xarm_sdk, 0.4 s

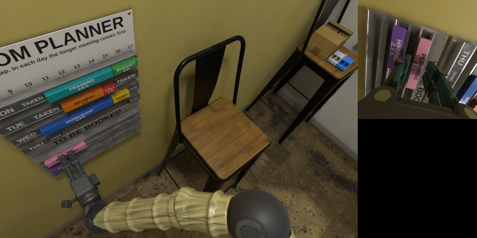R 943 277 878, 95 32 0, 0 0 100, 40. Base. Camera 574 82 1633, 48 -26 -84, -32 -94 11
arm.set_servo_cartesian([943.0, 277.3, 878.1, 90.1, -0.1, 108.6])
arm.set_gripper_position(305)
base.move(0.0, 0.0, 0.0)

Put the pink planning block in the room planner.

arm.set_servo_cartesian([957.6, 281.4, 878.7, 90.1, -0.1, 108.6])
